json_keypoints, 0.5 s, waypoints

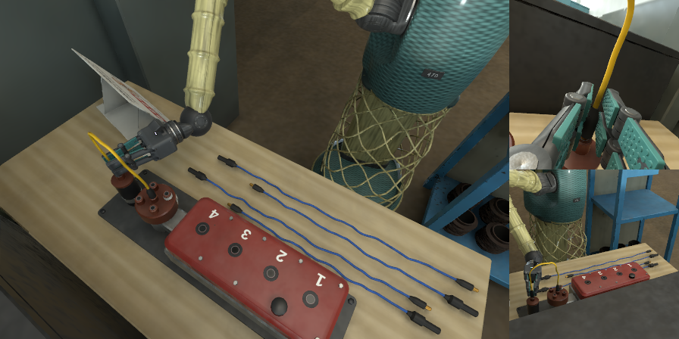R 861 -733 1024, 85 -53 -4, -53 -85 0, 15. Camera 1123 -275 1566, -55 -20 -81, -35 94 1
{"arm": {"points": [758.6, -670.1, 1029.2, 869.8, -718.3, 1024.1, 851.3, -748.1, 1024.1]}}

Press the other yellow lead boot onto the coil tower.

{"arm": {"points": [758.6, -670.2, 1014.0, 868.0, -721.1, 1008.4, 853.0, -745.4, 1008.4]}}
